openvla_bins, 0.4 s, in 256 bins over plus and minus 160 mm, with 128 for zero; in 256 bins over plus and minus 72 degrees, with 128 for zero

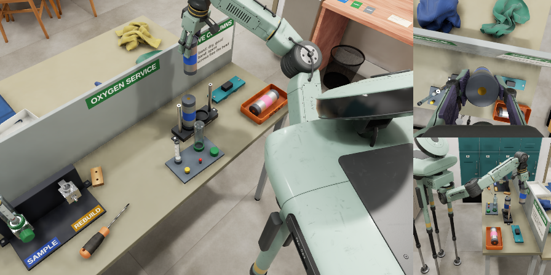R -59 -316 1127, -21 51 83, 57 -63 53, 49. Base. Camera 961, 3 -63 -78

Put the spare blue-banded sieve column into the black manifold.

142 151 106 130 88 80 84 128 128 128
